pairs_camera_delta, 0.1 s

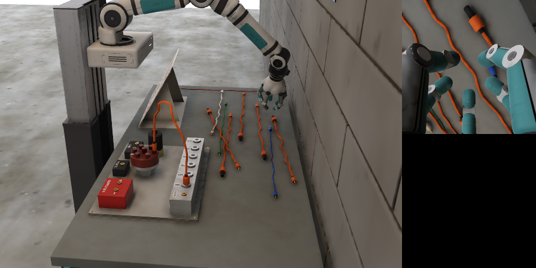R 312 -139 1991, -4 67 74, -7 73 -68, 45, tips 0 -31 147, 29 -9 146, 18 25 147, -18 25 146, -29 -10 146. Base. Camera 832, 0 -91 -42

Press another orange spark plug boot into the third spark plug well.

position x=+25 y=-1 z=+37 rotation rx=+9.0 ry=-0.1 rz=-3.3 thumb thumb_x=+0 thumb_y=+0 thumb_z=+0 index index_x=+0 index_y=+0 index_z=+0 middle middle_x=+0 middle_y=+0 middle_z=+0 ring ring_x=+0 ring_y=+0 ring_z=+0 little little_x=+0 little_y=+0 little_z=+0 | base forward=+0 left=+0 turn_left=+0.0
